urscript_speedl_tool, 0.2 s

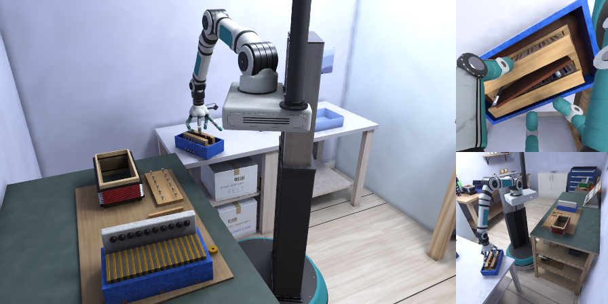R -160 724 1746, 0 100 0, -52 0 -85, 69, tips 0 -50 147, 113 -37 129, 22 31 141, -23 32 142, -113 -37 129. Base. Camera 1510, 0 44 90, 100 1 0

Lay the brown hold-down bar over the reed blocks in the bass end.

speedl(in_tool([0.000, 0.000, 0.000, 0.00, 0.00, 0.00]), a=5)
rq_move(172)
set_thumb([0.000, 0.035, -0.023])
set_index([0.000, 0.000, 0.000])
set_middle([-0.021, -0.026, -0.016])
set_ring([0.019, -0.026, -0.021])
set_little([0.000, 0.000, 0.000])
set_base([0.000, 0.000, 0.00])
